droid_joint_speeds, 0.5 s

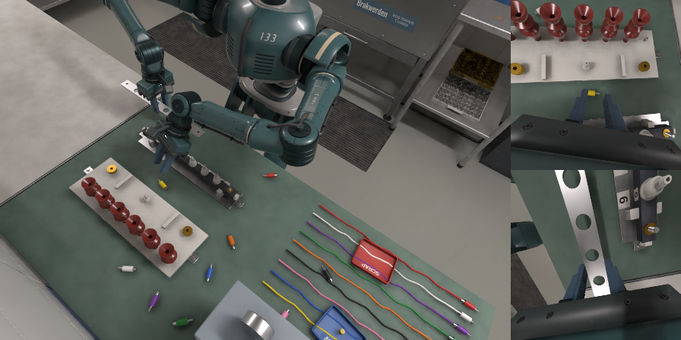R joints 112 55 -122 133 -90 71 -16, 325 -205 65, 0 0 -100, 100 1 0, 31. L joints 92 20 -97 103 -119 74 75, 504 0 96, 48 -12 -87, -24 -97 0, 28. Torso joints 381. Base. Camera 780 478 834, -49 -29 -82, -61 78 9

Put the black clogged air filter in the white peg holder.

[0.00, 0.00, 0.00, 0.00, 0.00, 0.00, 0.00, 1.00, 0.01, -0.05, -0.02, 0.48, -0.10, 0.25, 0.48, 0.74, -0.001, 0.000, 0.000, 0.000]
